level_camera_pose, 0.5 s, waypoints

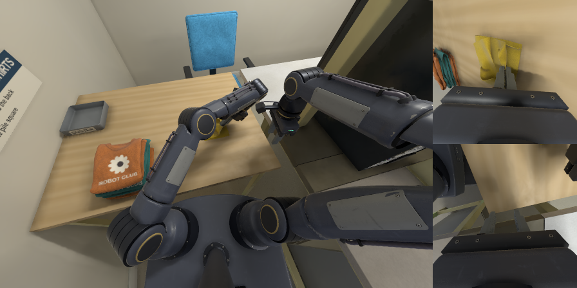R 214 448 314, 0 100 0, -9 0 100, 40. L 32 561 469, -60 79 -13, 77 61 17, 2. Base. Head -5 58. Camera 585, 0 85 53, 100 0 0
R554612329500600500491500600040 L508640367440579487577561517002 B500500500 E500500

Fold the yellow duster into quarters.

L509641367446583488582555518016
